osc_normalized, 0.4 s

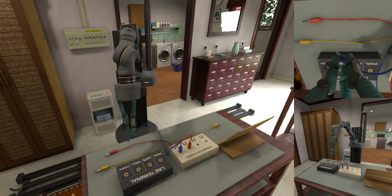R 708 -51 146, 24 -3 -97, -79 58 -21, 14. Base. Camera 1175 -50 521, -89 13 -44, 17 98 -4

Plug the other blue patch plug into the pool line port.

[0.155, 0.234, 0.018, 0.397, -0.002, -0.191, 1.00, 0.000, 0.000, 0.000]
